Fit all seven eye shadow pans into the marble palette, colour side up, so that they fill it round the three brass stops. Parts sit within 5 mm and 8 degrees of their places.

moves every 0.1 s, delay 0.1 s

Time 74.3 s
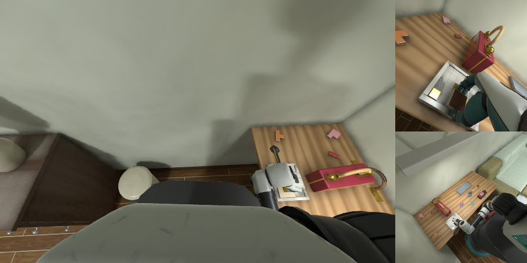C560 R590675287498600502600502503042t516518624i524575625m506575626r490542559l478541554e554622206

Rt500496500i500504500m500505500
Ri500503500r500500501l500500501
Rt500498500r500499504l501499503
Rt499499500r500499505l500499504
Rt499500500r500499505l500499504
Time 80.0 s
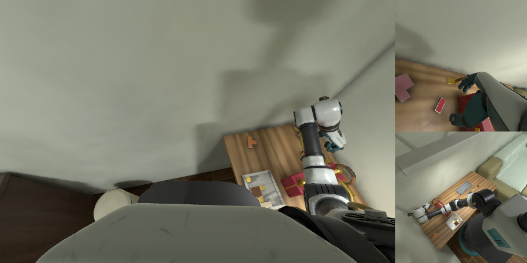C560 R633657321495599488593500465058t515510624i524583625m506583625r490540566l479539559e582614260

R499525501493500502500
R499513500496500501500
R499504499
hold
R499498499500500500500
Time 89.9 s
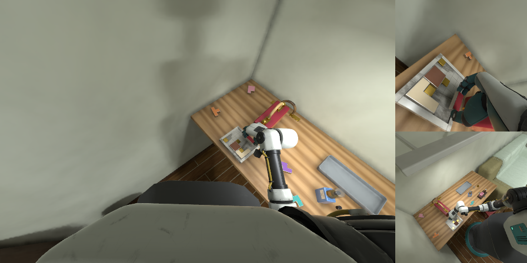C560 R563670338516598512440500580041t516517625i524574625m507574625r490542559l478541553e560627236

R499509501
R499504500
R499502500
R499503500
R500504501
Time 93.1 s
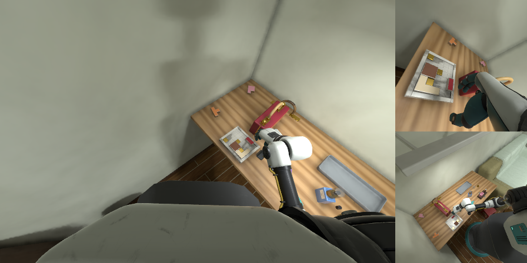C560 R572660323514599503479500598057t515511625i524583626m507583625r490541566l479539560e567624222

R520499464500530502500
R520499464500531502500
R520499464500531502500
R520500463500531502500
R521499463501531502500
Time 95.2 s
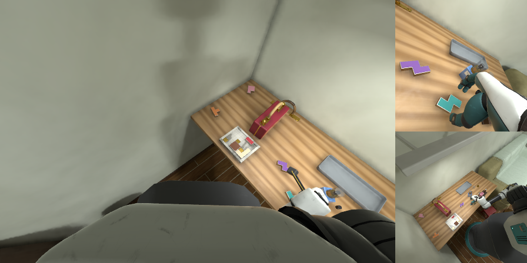C560 R602669269500600500597500525058t515511625i524583626m507583625r490540566l479539560e584596186

R499521502
R499526501
R499521502500500500500t500504500i500495500m500495500
R499513501
Rt500504500m500495500
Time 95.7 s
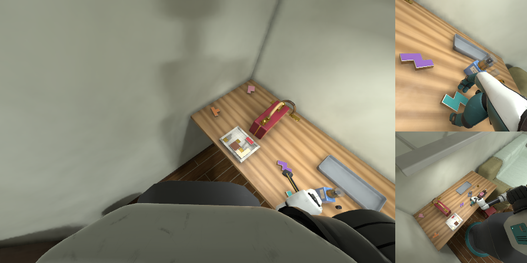C560 R602678269500600500597500525054t515512625i524581626m507581625r490540566l479539560e576603187

Rt500504500i500495500m500495500
Rt500504500i500495500m500495500
Rt500504500i500494500m500495500
Rt500505500i500494500m500495500
Rt500501500i499499500m500499500
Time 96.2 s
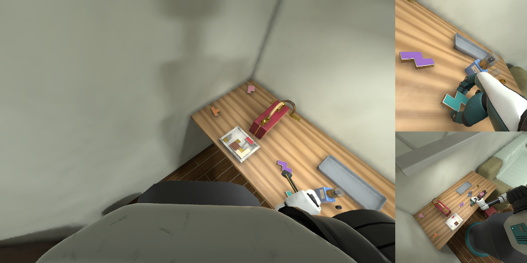C560 R602679269500600500597500525043t515516625i524574626m506574626r490540566l479539560e575603187

Rt500506499i499498499m500498499r500500498l500500498
Rt500507499r500500497l500500497
R499497501t500508499i500496499m500496499
R498486503500499500500r500500497l501500497
R496473506500497500500r500500497
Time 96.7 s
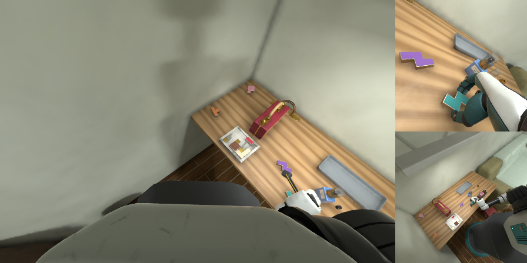C560 R602678269500600500597500525041t515517625i524574625m507574625r490540564l479539557e575603187

R491460514500490500500t501507499l501501498
R485456521499483500500
R480463530499477500500r500501498l500501499
R476476536500473500500
R474489540500470500500
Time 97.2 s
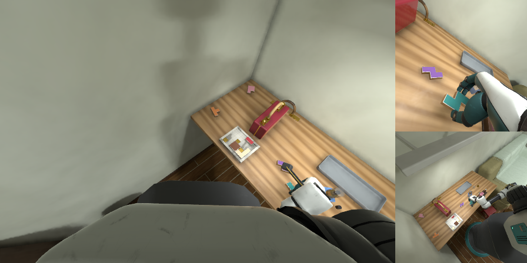C560 R596662278500600499588500547041t515517625i524574625m507574625r490541560l479540554e585597188

R473495540500469500500
R473498540500469500500
R473499540500469500500
R473500540500469500500
R473499540500469501500
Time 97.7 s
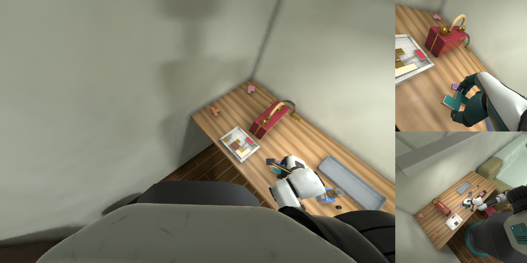C560 R584660297501600499553500585041t515517625i524574625m507574625r490541560l479540554e577609195

R474499540500469501500
R474499540500469500500
R474500539500469500500
R473500539500469501500
R473499539500469501500
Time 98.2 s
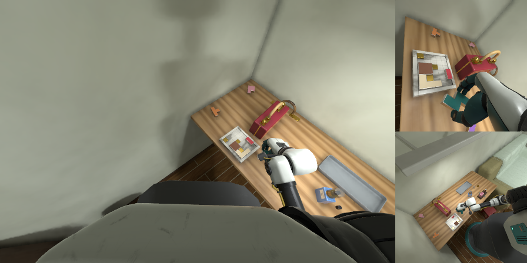C560 R572660315501600499505501600041t515517625i524574625m507574625r490541560l479540554e570619210

R474499540500469500500
R474500540500469500500
R474502539500469501500
R476510534500473501500
R481518528501477500500
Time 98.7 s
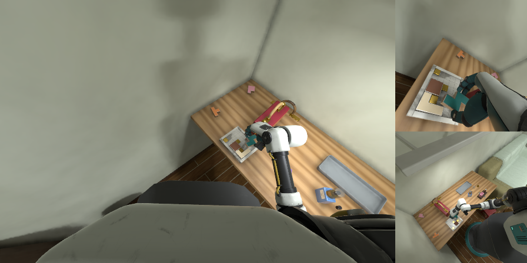C560 R560661334500600499455501589041t515517625i524574625m507574625r490541560l479540554e565626234

R487524518501485500500
R494522508
R498514501500498500500
hold
R499499500
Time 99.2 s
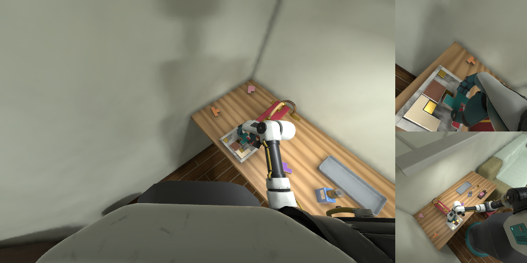C560 R556671340500600500440500580041t515517625i524574625m507574625r490541560l479540554e559627244

hold
hold
R498500500501500499500
hold
R498501499501499499500
R499501500
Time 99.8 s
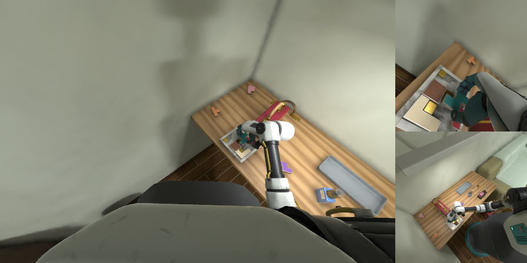C560 R556671340501600501440500580041t515517625i524574625m507574625r490541560l479540554e559627244

R499502500
R499502500
R499501500
hold
hold
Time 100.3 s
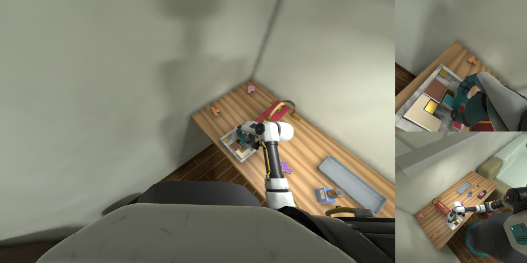C560 R556673340501600501439500579041t515517625i524574625m507574625r490541560l479540554e558627244

hold
R500500499
R500502499
R500503499
R499502500
R499502500
R499503500
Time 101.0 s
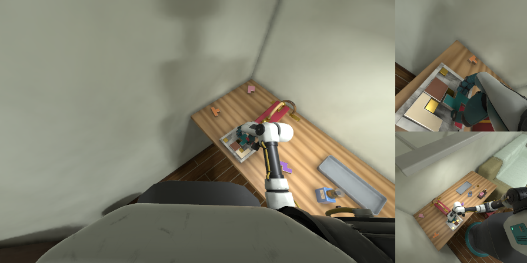C560 R556674340501600501439500579041t515517625i524574625m507574625r490541560l479540554e558627244

R499503500
R499503500
hold
hold
hold
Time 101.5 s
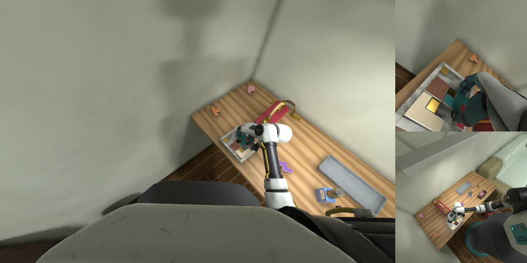C560 R556676340501600501439500579043t515516625i524574625m507574626r490541560l479540554e558627244

Rt500504500i500498500m500498500
Rt500499500i500499500m500499500
Rt500498500i500502500m500502500
Rt500496500i500504500m500504500
Rt500495500i500506500m500507500r500500502l500500501
Rt500497500l500499502
Rt500499500l500499504
Rt500501500r500500502l500499504
Rr500500502l500500502
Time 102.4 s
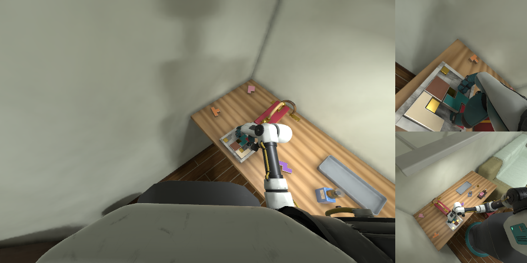C560 R556676340501600501439500579053t515512625i524580625m507581626r490541562l478539557e558627244

Rl500500502
Rr500500502
Rm500499500
Rr500500502
R499497500r500499501
R499486499500501500500r500499501
R502474497500502500500t500497500i500503500m500503500
R512465490500508500500
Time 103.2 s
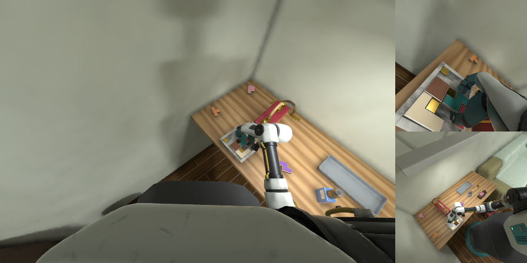C560 R556674340501600501439500579052t515513625i524580625m507580626r490540566l478539560e558627244

R523466482500515500500
R533476473500522500500
R538487469500525501500
R540496467499526501500
R541498468500527500500
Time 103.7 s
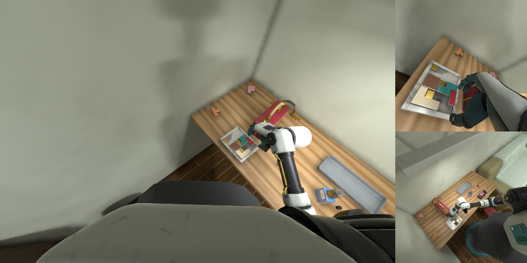C560 R567662331501600501462500592057t515510625i524583625m507583626r490540566l478539560e572623231

R540499469500527500500
R540499469500527500500
R540500468499527500500
R539501469500526500500
R535506472500524500500
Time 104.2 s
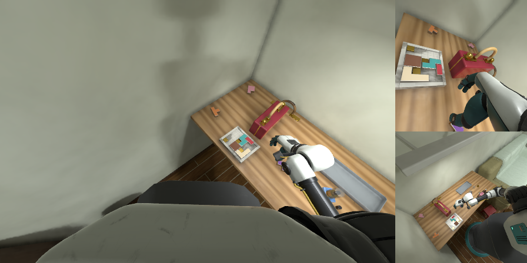C560 R587661316501600500505500600058t515510625i524583625m507583626r490540566l478539560e592606212

R531511476500521500500
R521517484500515500500
R511518491500509500500
R503513497
hold
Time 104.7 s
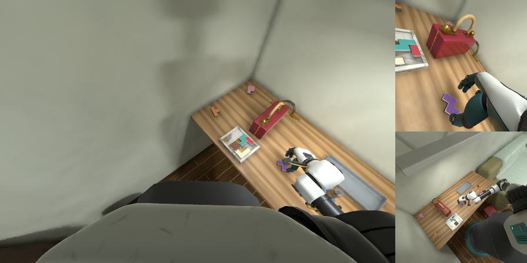C560 R600667306500600501535500594058t515510625i524583625m507583626r490540566l478539560e598597205

hold
hold
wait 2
R499499502
hold
hold
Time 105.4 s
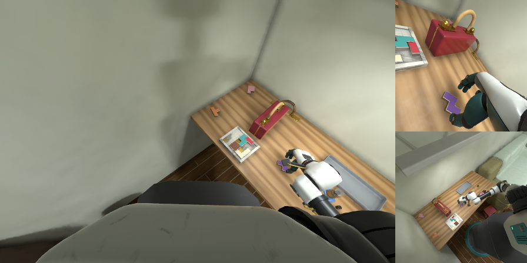C560 R601669305500600500535500594058t515510625i524583625m507583626r490540566l478539560e597599205

hold
R500510501
R500521501
R499526501
R498522501t500505500i499495500m500495500
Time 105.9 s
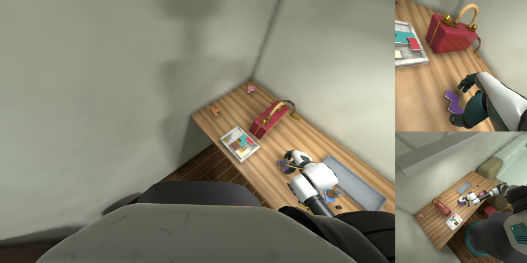C560 R601674305500600500535500594058t515510625i524583625m507583626r490540566l478539560e593602205

R498512501
Ri500495500m500494500
Rt500504500i500495500m500494500
Rt500504500i500495500m500494500
Rt500504500i500495500m500494500
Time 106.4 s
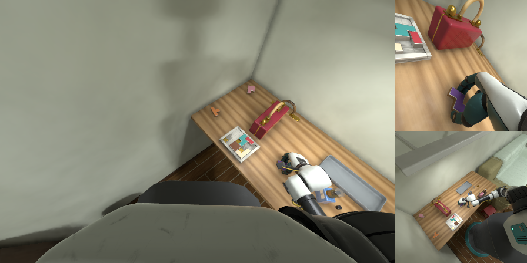C560 R601679305500600500535500594045t515516625i524576625m507575626r490540566l478539560e587608206

R499499501t500500499i500495500m500499500
Rt500503499i500499500m500498499
Rt500507499i500499500m499497499r500501498l501500498
Rr500500497
R499497501t501508499i500498499m500496499l501500497
R498488501499499500500i500497499r500500497
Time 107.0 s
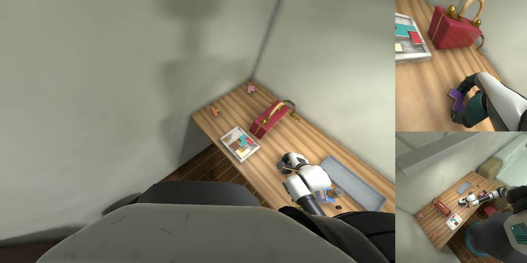C560 R601679306500600500535500594042t515517624i524574626m506573626r490540564l479539558e587608206

R496477503499497500500r500500497l500500497
R489465508500492500500t500506500
R480460513500486500500
R470466519500479500500r499501498l500501499
R465478522500475500500
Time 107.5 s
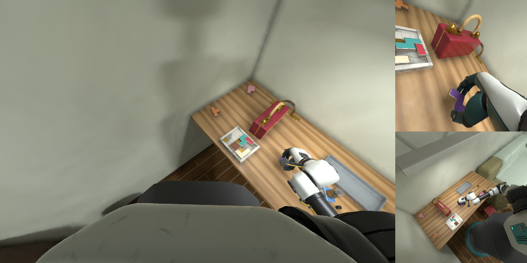C560 R597668308500600500526500597041t515517625i524573625m507573626r491540561l479539555e596600206

R462489525500473501500
R462495525499473500500
R462498525499472500500
R461499525500472500500
R462500525500471501500
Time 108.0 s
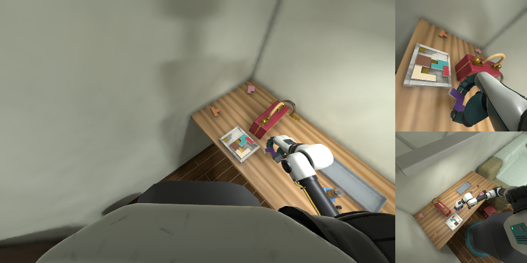C560 R580662319500600499484501599041t515517625i524573625m507573626r490541559l478540554e589611216

R463502524500472501500
R467507522500475500500
R472513518500480500500
R482518511500488500500
R492519505500494500500
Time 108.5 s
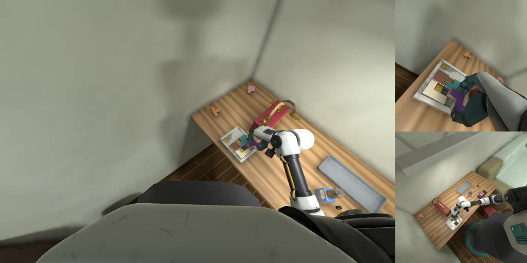C560 R564665329500600499444501583041t515517625i524573625m507573626r490541559l478540554e573622232

R498513500
R499504500501500500500
hold
R499498500
hold
